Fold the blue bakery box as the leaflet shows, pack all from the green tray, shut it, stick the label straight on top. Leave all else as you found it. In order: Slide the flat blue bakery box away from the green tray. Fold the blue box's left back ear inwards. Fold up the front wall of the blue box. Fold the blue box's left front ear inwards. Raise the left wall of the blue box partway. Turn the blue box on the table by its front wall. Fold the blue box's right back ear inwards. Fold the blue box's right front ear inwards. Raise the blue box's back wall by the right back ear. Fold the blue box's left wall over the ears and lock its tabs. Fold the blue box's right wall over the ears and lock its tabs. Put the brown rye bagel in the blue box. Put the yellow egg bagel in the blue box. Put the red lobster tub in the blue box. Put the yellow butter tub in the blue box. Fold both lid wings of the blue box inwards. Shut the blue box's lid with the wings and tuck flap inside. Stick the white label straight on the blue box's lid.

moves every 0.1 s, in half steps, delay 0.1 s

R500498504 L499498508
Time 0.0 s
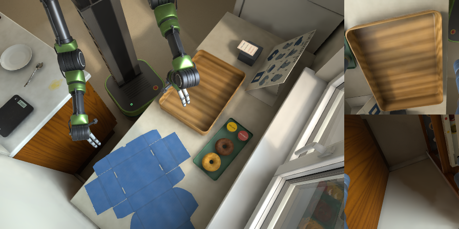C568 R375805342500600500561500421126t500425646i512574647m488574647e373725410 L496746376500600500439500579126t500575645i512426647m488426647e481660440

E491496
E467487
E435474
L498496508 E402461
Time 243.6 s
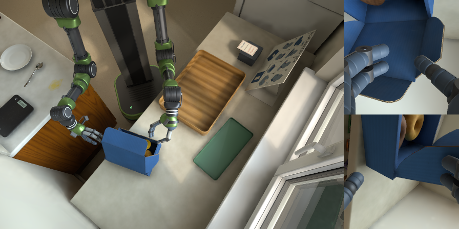C568 R389796331575553460558418501095t500444645i512556647m488556647e364781435 L471773326442559445571504429031t500524646i512477646m488477646e479773448

L509518428488504469500m500501500
L504508459
hold
hold
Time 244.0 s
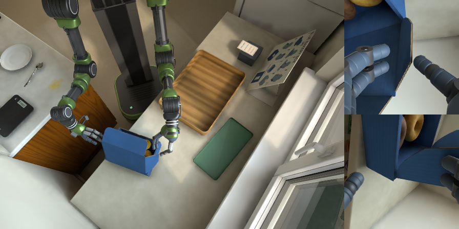C568 R389796331575553460558418501095t500444645i512556647m488556647e364781435 L474777313452566442567485428029t500523646i512477646m488477647e479768440

L499496502
hold
hold
hold
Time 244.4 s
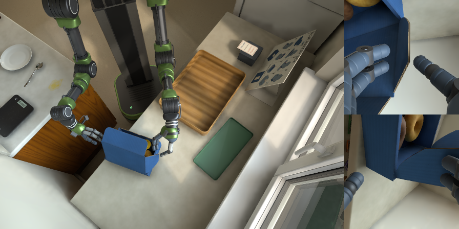C568 R389796331575552460558418501095t500444645i512556647m488556647e364781435 L474777312452566441567484428029t500523646i512478646m488477647e479768440

R500498500
hold
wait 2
R508500500 L489514486t500498499m500502499
R513498498 L479530473t500495499i500503500m500504499
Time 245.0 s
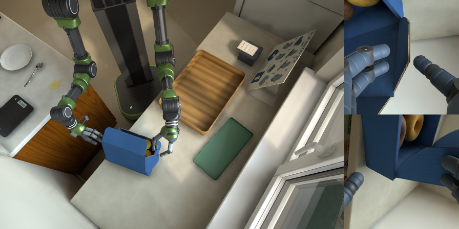C568 R389796331575552460558418501095t500444645i512556647m488556647e364781435 L474777312452566441568484428029t500523646i512478646m488477647e479768440

R513498498 L470540462t500495500i500504500m500505500
L469542464
L478528477t500497501i500504501m500504501
L488514490i500504500
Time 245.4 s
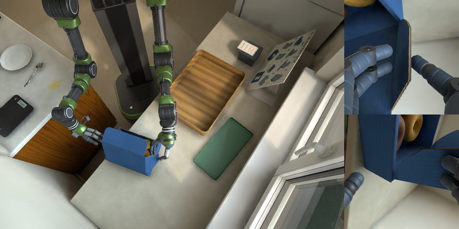C568 R391796330575553460558418501095t500444645i512556647m488556647e365781434 L470783306452566442567485428020t500519645i512481646m488482647e478765437

R501498502 L496504499t500497499i500502499m500503499
Lt500497500i500503500m500504500
Lt500495500i500504500m500506500
hold
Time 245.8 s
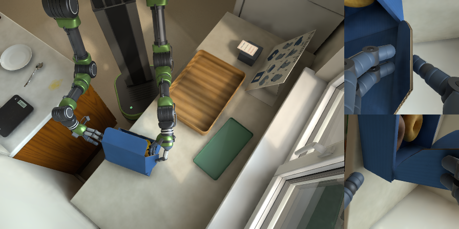C568 R391796330575552460558418501095t500444645i512556647m488556647e365781434 L469784305452566441567484428013t500515645i512484646m488485647e477765436

Lt500495500i500505500m500506500
Lt500501500i500505500m500506500
Li500505500m500506500
Lt500502500i500505500m500503500
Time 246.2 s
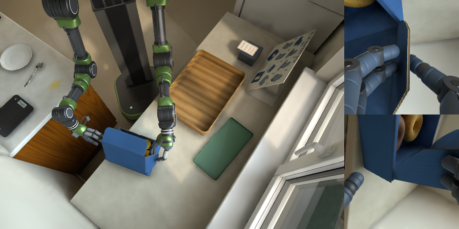C568 R391796330575552460558418501095t500444645i512556647m488556647e365781434 L469784305452566441567484428005t500513646i512489647m488491647e477765436

Li500505500m500500499
Lt500498499i500501500m500502499
Lt500495498i500502499m500505498
Lt500491496i500503497m500508497
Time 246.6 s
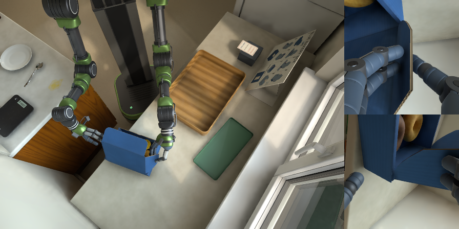C568 R391796330575552460558418501095t500444645i512556647m488556647e365781434 L469784305452566441567484428004t500514646i512494647m488493647e477765436

Lt500490496i500505497m500509496
Lm500510496
Lt500493497
hold
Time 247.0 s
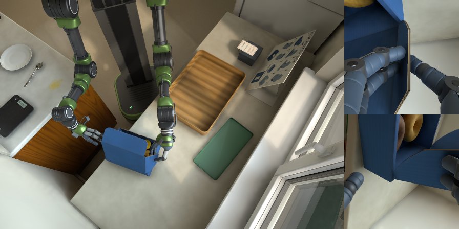C568 R391796330575552460558418501095t500444645i512556647m488556647e365781434 L469784305452566442567484428000t500511644i512496644m488493647e477765436

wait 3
L503498503
hold
hold
R513498500 L490500514501492502500
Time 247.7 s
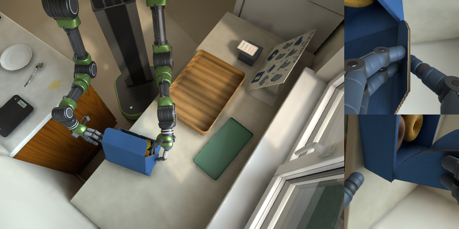C568 R391796330575552460558418501095t500444645i512556647m488556647e365781434 L469784305452566441567484428000t500511644i512496644m488494647e477765436

R521498498 L478502525503484505500
R528500496 L466504531502478507500
R528502496 L461504532502476509500
R525506501 L464508531497478510500
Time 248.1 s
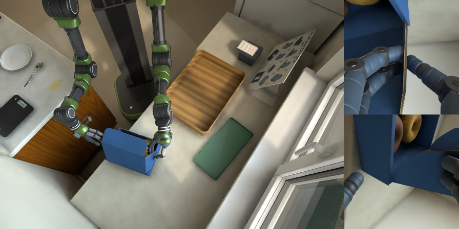C568 R394796329575552460558418501095t500444645i512555647m488556647e365781434 L466785308456565438574487434000t500511644i512495645m488496646e475767439

R521510506 L470512531491480508500t500493498i500506498m500505498
R518518516 L484522531484486510500
R514526523 L500532529476490510500i500508497m500502499
R508528528 L512540529472494510500
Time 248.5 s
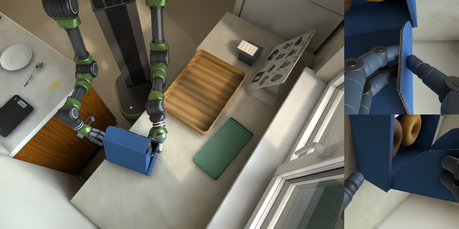C568 R397798330575552460557418501095t500444645i512556647m488556647e366781435 L462787313460560430581488443000t500512645i512493646m488499645e472772445

R503528526 L517544526468498509500
R497522524 L518546524468498509500
R492516519 L516546522471500508500
L509536517479500506500i500508496
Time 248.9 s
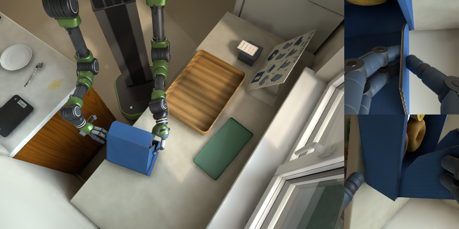C568 R397803334575552460557418501095t500444645i512555647m488556647e366783440 L464793316459544420583483447000t500512645i512493646m488498646e472777455

hold
R499500504 Li500510495
hold
hold
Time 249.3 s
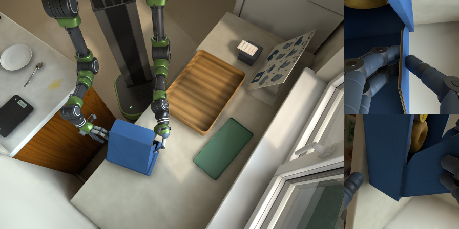C568 R396804335575552460558418501095t500444645i512555647m488556647e366783441 L465796317458537417584481449000t500511645i512493646m488497646e473779459

L503504503501500498500
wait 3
R480492496 Lt500494498i500511494m500502499
R462488489
R462486459
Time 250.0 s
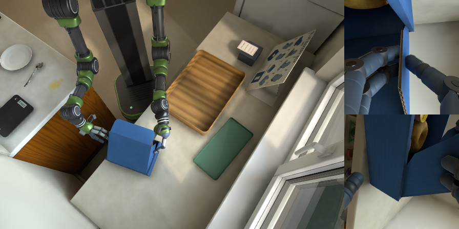C568 R396804335575552460558418501095t500444645i512555647m488556647e366783441 L465796317458537417584481449000t500511645i512493646m488497646e473779459

R476486432498500499500
R495488411495500494500
R508490402491498487500
R518492405489498482500
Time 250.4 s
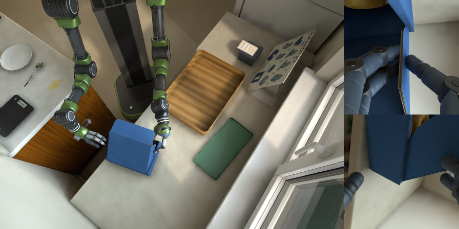C568 R391802326576551460557418502095t500444645i512555647m488556647e365780432 L465796317458537417584481449000t500511645i512493646m488497646e473779459

R528494412485498481500 L503504503
R544498430486498485500
R560500447488498490500
R573502466491498495500
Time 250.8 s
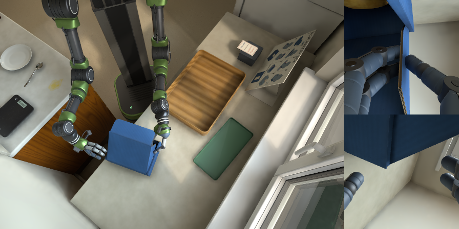C568 R395801311581541458548413509095t500444645i512555647m488556647e364776421 L465796317458537417584481449000t500511645i512493646m488497646e473779459

R575504479491498502500
R565506499483494507500 Lm500501500
R548504514478492512500
R528504519481492509500
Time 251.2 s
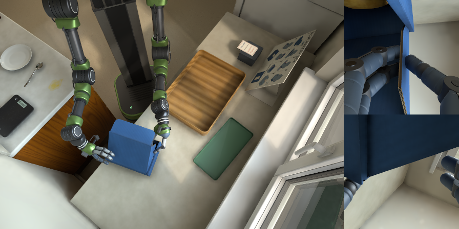C568 R407801306582538457547413515095t500444645i512555647m488556647e367774419 L465796317458537417584481449000t500511645i512493646m488497646e473779459

hold
hold
hold
hold
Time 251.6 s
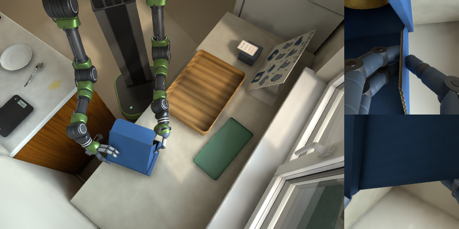C568 R410802308582537457550417524096t500443645i512555647m488556647e369776422 L465796318458537417584481449000t500511645i512493646m488497646e473779459

Lt500497499i500506497m500501500
Lt500499500i500500501m500501500
Lt500502500i500498500m500498500
hold
hold
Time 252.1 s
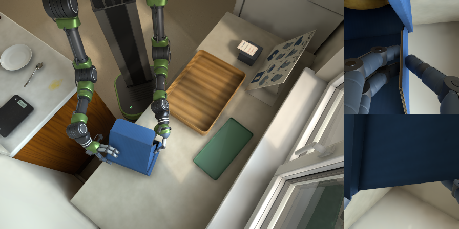C568 R410802308582537457550417524096t500443645i512555647m488556647e369776422 L465797318458538417584481449001t500512645i512492647m488496646e473779459

hold
Lt500503500i500497500m500497500
Lt500504500m500497500
Lt500503500
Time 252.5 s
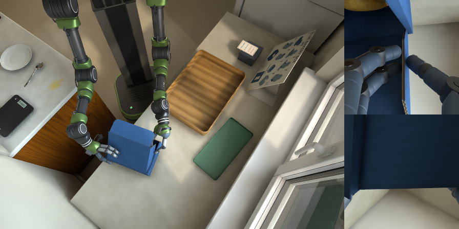C568 R410802308582537457550417524096t500443645i512556647m488556647e369776422 L465797318458538418584481449005t500515645i512490646m488494646e473779459

Lt500499500i500497500m500493500
Ri500501499 Lt500501500i500494500m500490500
hold
Li500496501
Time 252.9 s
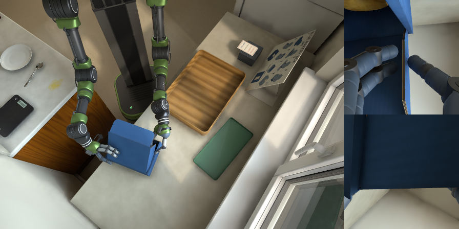C568 R410802308582537457550417524096t500443645i512556647m488556647e369776422 L465797318458538418584481448013t500516645i512486646m488487646e473779459

hold
R501498502499500502500 L506492514t500502501i500498501m500498501
R501498502498498501500 L518482537t500502500
R501498504495498503500 L531472564t500503500i500498500m500498500
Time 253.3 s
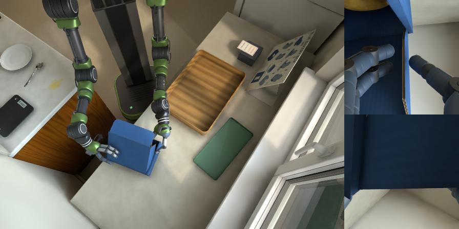C568 R410802308582537457550417524096t500443645i512556646m488556647e369776422 L466797318458538418584481449018t500518645i512483647m488483647e473779460

R501498504495498503500 L539460587499500502500i500498500m500498500
R500500506495498503500i500499501 L532456603504500507500t500502500i500497500m500498500
R502500507495498503500 L511452616507498517500i500498500m500498500
L489452622512498524500t500502500i500498500m500498500
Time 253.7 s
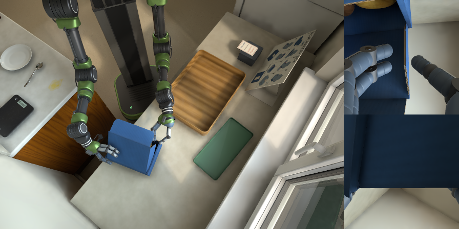C568 R410802308582537457551418526096t500443645i512557646m488556647e369776423 L471791332458538418584483449023t500521645i512480647m488481647e474782471

L472452623516496532500
L459450617519498535500t500502500i500498500m500498500
L451448608522500538500m500498500
Ri500498500 L444444596526502539500t500502500i500497500m500497500
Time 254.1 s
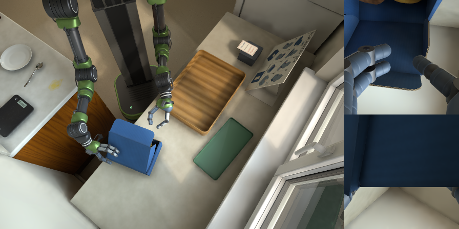C568 R410802308582537457551418527096t500443645i512557647m488556647e369777423 L466783352453537420586502450027t500523645i512478647m488479647e473785487

Ri500497500 L439442580528502540500t500502500i500498500
L433442557528504540500t500503500i500497500m500497500
L431440536528506538500
L428440512530510538500t500503500i500498500m500498500
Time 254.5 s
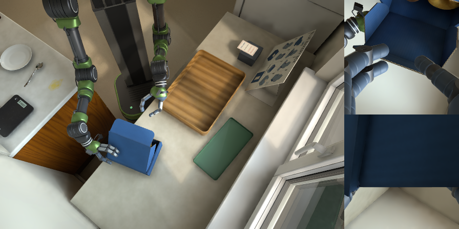C568 R410802308582537457551418527096t500443645i512557646m488556647e369777423 L456774364444537426583529451032t500525645i512476647m488476647e472785492

L426438490533512535500
Ri500497501 L425440465534514533500t500502500i500498500m500498500
L423440444533516529500
L426452434529516523500t500501500i500498500m500498500
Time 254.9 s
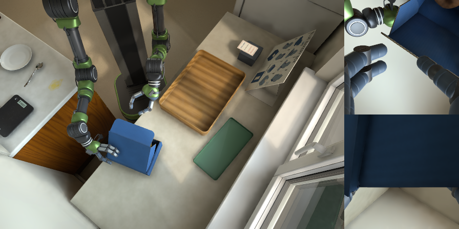C568 R410802308582537457551418527096t500443645i512557646m488556647e369777423 L444764362432537437571553454037t500528645i512474647m488474647e472784479

L428470435522512517500t500501500
L429492445516508511500
Ri500496501 L430512456
L442518470
